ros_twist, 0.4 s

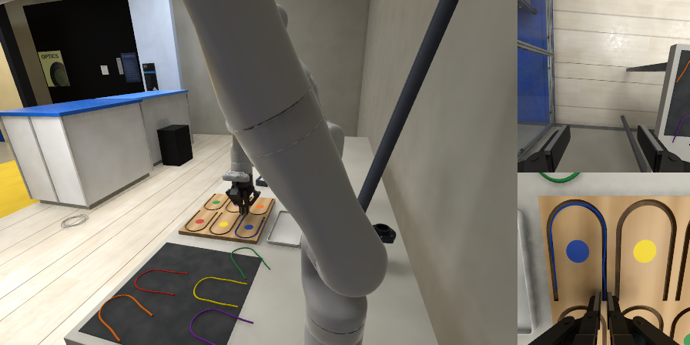R 351 -167 49, 0 0 -100, 100 -5 0, 8. L 446 606 228, 0 0 -100, 0 -100 0, 85. Camera 97 656 524, 21 -91 -36, -98 -21 -4

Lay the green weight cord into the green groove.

right_twist: {linear: {x: -0.024, y: 0.044, z: 0.088}, angular: {x: 0.00, y: -0.01, z: -0.40}}
right_gripper: {position: 0.016}
left_twist: {linear: {x: 0.000, y: 0.000, z: 0.000}, angular: {x: 0.00, y: 0.00, z: 0.00}}
left_gripper: {position: 0.085}
